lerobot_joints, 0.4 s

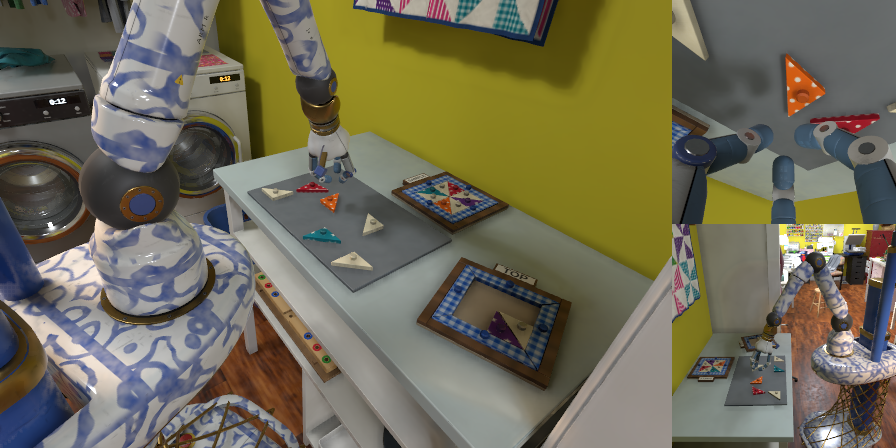R joints 22 21 20 126 -10 11 -79, 520 -12 93, 40 6 -92, 9 99 10, 20, tips 0 -18 146, 16 9 146, -16 9 146. Torso joints 505. Base. Camera -168 -445 520, 70 43 -57, 55 -83 4
{"j1.pos": 21.6, "j2.pos": 20.9, "j3.pos": 19.7, "j4.pos": 125.9, "j5.pos": -9.9, "j6.pos": 11.2, "j7.pos": -78.8, "grip.pos": 14, "thumb_x.pos": 0.0, "thumb_y.pos": -18.3, "thumb_z.pos": 146.3, "index_x.pos": 15.9, "index_y.pos": 8.8, "index_z.pos": 146.3, "middle_x.pos": -15.9, "middle_y.pos": 8.6, "middle_z.pos": 146.1, "t1.pos": 505.0, "forward.pos": 0.0, "left.pos": 0.0, "turn_left.pos": 0.0}

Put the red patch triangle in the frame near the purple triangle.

{"j1.pos": 3.9, "j2.pos": 34.6, "j3.pos": 14.1, "j4.pos": 101.4, "j5.pos": -11.2, "j6.pos": 40.9, "j7.pos": -72.3, "grip.pos": 14, "thumb_x.pos": 0.0, "thumb_y.pos": -18.4, "thumb_z.pos": 146.3, "index_x.pos": 16.1, "index_y.pos": 9.2, "index_z.pos": 146.4, "middle_x.pos": -15.4, "middle_y.pos": 8.6, "middle_z.pos": 146.1, "t1.pos": 504.7, "forward.pos": 0.0, "left.pos": 0.0, "turn_left.pos": 0.0}
